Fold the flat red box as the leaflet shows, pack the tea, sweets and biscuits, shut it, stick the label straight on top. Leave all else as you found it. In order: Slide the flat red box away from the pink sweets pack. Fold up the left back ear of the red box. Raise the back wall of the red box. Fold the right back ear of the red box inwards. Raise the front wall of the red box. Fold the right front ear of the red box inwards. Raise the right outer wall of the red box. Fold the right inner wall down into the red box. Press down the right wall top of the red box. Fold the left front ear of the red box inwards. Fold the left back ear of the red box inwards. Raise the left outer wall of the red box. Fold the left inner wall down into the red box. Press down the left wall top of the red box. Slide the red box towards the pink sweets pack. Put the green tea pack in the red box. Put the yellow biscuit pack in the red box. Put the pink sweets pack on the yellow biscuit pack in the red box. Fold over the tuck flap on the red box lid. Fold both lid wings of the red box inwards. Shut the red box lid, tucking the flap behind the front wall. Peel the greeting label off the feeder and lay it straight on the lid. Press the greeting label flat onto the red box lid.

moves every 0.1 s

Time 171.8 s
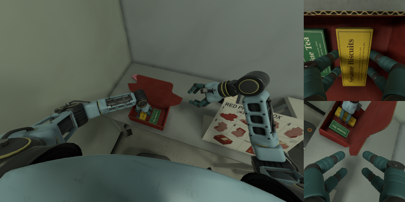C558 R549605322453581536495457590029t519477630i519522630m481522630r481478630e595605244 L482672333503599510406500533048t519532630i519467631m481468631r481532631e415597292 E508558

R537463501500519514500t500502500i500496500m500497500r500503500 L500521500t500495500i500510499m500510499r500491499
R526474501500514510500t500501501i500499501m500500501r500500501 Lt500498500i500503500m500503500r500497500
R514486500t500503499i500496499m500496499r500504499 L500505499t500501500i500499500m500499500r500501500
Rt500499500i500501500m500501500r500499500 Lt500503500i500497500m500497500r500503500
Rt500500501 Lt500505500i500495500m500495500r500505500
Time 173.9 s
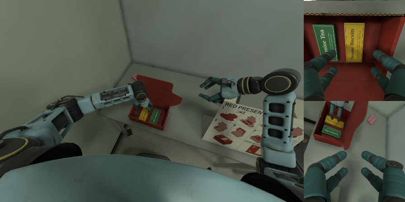C558 R557597323450575543514458590026t519479631i519521631m481521631r481479631e596604242 L482655333503599510406500533067t519542631i519459631m481459631r481541631e411592295 E508558

L490492497502498503500
L481484496504495506500i500499500m500499500r500501500
L471473499506491510500
L466465505507487513500t500501500
L466459511507484514500r500501500
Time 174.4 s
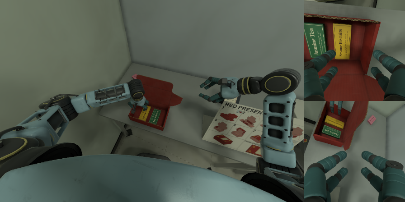C558 R558597323450575543514458590026t519479631i519521631m481521631r481479631e596604242 L473646334491598516403488523068t519542631i519458631m481458631r481542631e407590295 E508558

L467455517506482513500i500499500m500499500r500501500
L468454521504479511500
L466453525503478508500t500501500i500499500m500498500r500502500
L463454529502477504500i500499500
L461456533501477500500t500502500i500498500e488472508
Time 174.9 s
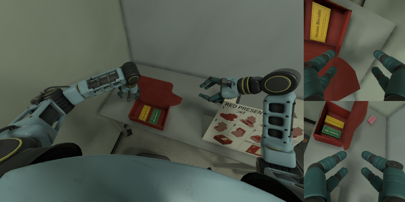C558 R557597323450575543514458590026t519479631i519521631m481521631r481479631e596604242 L459628343475596516403476494069t519543631i519457631m481457631r481543631e405583298 E508558

L461462538500478495500e487471507
L463468543500479492500m500499500r500501500
L469478549500481489500
L476488553501483488500t500501500i500499500m500498500r500502500
L485502552502485488500
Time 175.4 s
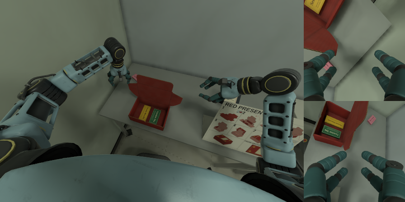C558 R558597323450575543514458590026t519479631i519521631m481521631r481479631e597604242 L446618362484598509406488467073t519545631i519456631m481456631r481544631e403574301 E508558

L491515547505486488500t500501500i500498500
L491532536508487488500
L488543526510488487500t500501500m500499500r500501500
L481547514509490486500
L477542505507492486500
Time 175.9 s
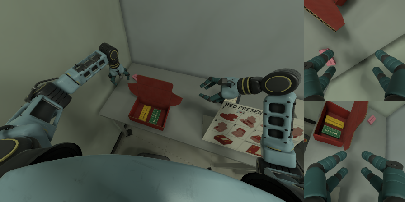C558 R557597323450575543514458590026t519479631i519521631m481521631r481479631e596604241 L441632375500599516413508451075t519546631i519454631m481454631r481546631e404578300 E508558

L481529500505495490500
hold
hold
L500501498
hold
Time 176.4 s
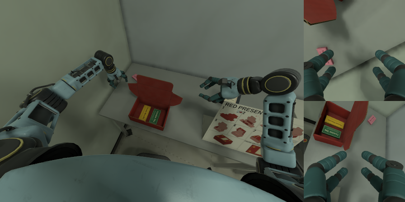C558 R557597323450575543514458590026t519479631i519521631m481521631r481479631e596604242 L438637375506598519416515449075t519546631i519454631m481454631r481546631e400581296 E508558

hold
B503500498
B510502493
B521503486
B533505478
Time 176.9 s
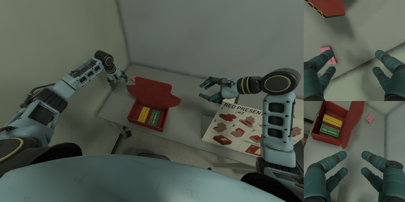C558 R558597324450575543514458590026t519479631i519521631m481521631r481479631e597604243 L438637377506598520416516449075t519546631i519454631m481454631r481546631e400581296 E508558

B542506472
B549507467
B552507465
B553507464
B550507466
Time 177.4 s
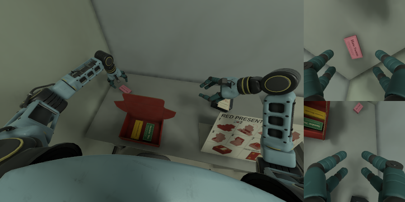C558 R558597323450576543514458590026t519479631i519521631m481521631r481479631e597604240 L438638375506598519416515449075t519546631i519454631m481454631r481546631e400581292 E508558

B545506469
B538505475
B528504481
B517503489
hold
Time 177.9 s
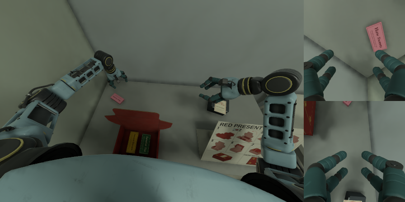C558 R557597322450576543514458590026t519479631i519521631m481521631r481479631e596604239 L438638374506598519416515449075t519546631i519454631m481454631r481546631e399581294 E508558

hold
hold
hold
hold
hold
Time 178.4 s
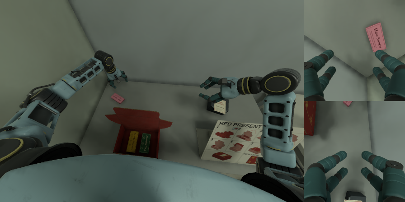C558 R558597323450575543514458590026t519479631i519521631m481521631r481479631e596604242 L438637376506598519416515449075t519546631i519454631m481454631r481546631e400581296 E508558

hold
hold
hold
hold
hold
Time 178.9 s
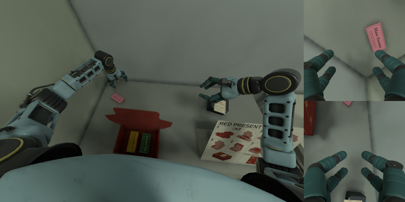C558 R558597323450575543514458590026t519479631i519521631m481521631r481479631e597604242 L438637375506598519416515449075t519546631i519454631m481454631r481546631e400581296 E508558

L495510497498495501500
L489521494497490502500m500499500r500501500
L483533490495485503500
L479539488495482504500
L477542487494481505500
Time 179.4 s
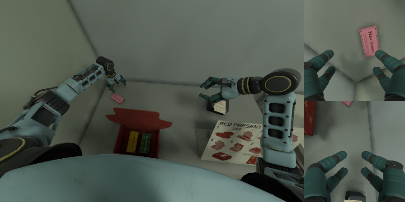C558 R558597323450575543514458590026t519479631i519521631m481521631r481479631e597604242 L432648373500599515425510435075t519546631i519454631m481454631r481546631e401583295 E508558

L478542486494480505500t500501500i500499500
L480540486494481505500
L482535486495482504500
L488524490497488503500
hold
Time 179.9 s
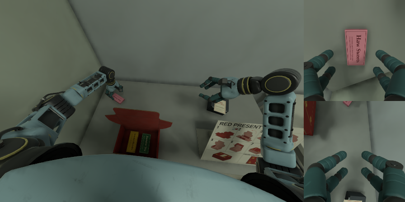C558 R558597323450575543514458590026t519479631i519521631m481521631r481479631e597604242 L425662368492599506442500419077t519547631i519454631m481454631r481546631e404588294 E508558

L498504497
hold
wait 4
L501498499
hold
hold
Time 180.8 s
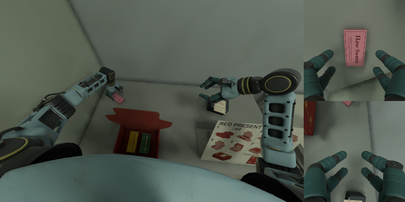C558 R558597323450575543514458590026t519479631i519521631m481521631r481479631e597604242 L425663368491599506443500418077t519547631i519454631m481454631r481546631e405588294 E508558

hold
L500513499
L499526500
L499533500
L499531500
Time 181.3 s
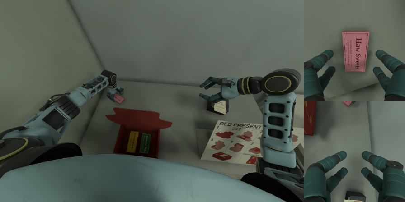C558 R558597323450575543514458590026t519479631i519521631m481521631r481479631e597604242 L425670368491599506443500418077t519547631i519454631m481454631r481546631e408590295 E508558

L500526499500500500500
L500522498
L500515498
hold
hold
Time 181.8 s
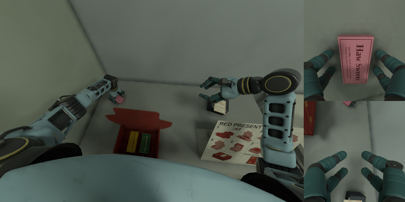C558 R558597323450575543514458590026t519479631i519521631m481521631r481479631e596604242 L425678368491599506443500418077t519547631i519454631m481454631r481546631e413592296 E508558

Lt500495500i500505500m500505500r500495500
L500499499
Lt500494500r500495500
Lt500495500i500505500m500505500r500495500
Lt500495500i500505500m500505500r500495500
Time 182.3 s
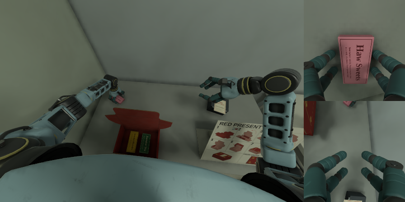C558 R558597323450575543514458590026t519479631i519521631m481521631r481479631e596604242 L425678368491599506443500418066t519540631i519458631m481459631r481541631e413592296 E508558

Lt500495500i500505500m500505500r500495500
Lt500495500i500505500m500505500r500495500
Lt500495500i500505500m500505500r500495500
Lt500495500i500505500m500505500r500495500
Lt500495500i500505500m500505500r500495500
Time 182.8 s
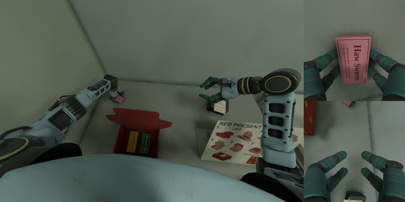C558 R558597323450575543514458590026t519479631i519521631m481521631r481479631e596604242 L425678368491599506443500418053t519533631i519464631m481465631r481534631e413592296 E508558

Lt499500500i500505500m500500499r500499500
Lt500497499m500505499r500495499
Lt500494499i500510499m500511498r500490498
Lt500490499i500514498m500515498r500486498
L500498499
L500492499t500492499i500514498r500487498
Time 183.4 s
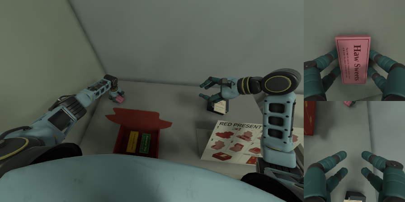C558 R558597323450575543514458590026t519479631i519521631m481521631r481479631e596604242 L425677368492599506443500418049t519531631i519465631m481466631r481532631e413592296 E508558

L500483499
L500474499
L500469499
L500475499
hold
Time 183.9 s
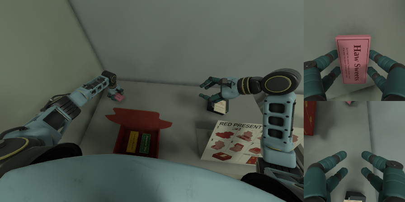C558 R558597323450575543514458590026t519479631i519521631m481521631r481479631e597604242 L425669368491599506442500418049t519531631i519465631m481467631r481532631e408590295 E508558

L500494499
hold
hold
hold
L498486503500501499500
